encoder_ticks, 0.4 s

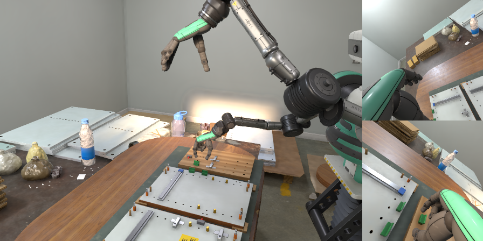R joints 28 37 -28 92 25 -66 39, 567 -263 280, 5 8 -100, 98 -19 3, 23, tips 15 20 124, 15 73 126, 6 43 74, -10 40 66, -21 39 60. L joints 108 14 -49 50 52 -103 25, 598 142 768, 0 0 -100, -100 0 0, 96, tips 15 12 123, 21 -106 124, 4 -106 125, -13 -107 122, -28 -104 102. Torso joints 409. Base. Camera 484 937 884, 15 -93 -33, -99 -16 2
2362,2468,1730,3099,2328,1293,2493,23,15,20,124,15,73,126,6,43,74,-10,40,66,-21,39,60,3274,2211,1487,2622,2639,880,2330,96,15,12,123,21,-106,124,4,-106,125,-13,-107,122,-28,-104,102,409,0,0,2048

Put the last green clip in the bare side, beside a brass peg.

2424,2437,1700,2951,2313,1332,2427,23,15,21,124,15,73,126,6,43,74,-10,40,65,-21,39,60,3273,2212,1487,2624,2639,879,2331,96,15,12,123,21,-106,124,4,-106,125,-13,-107,122,-28,-104,102,409,0,0,2048
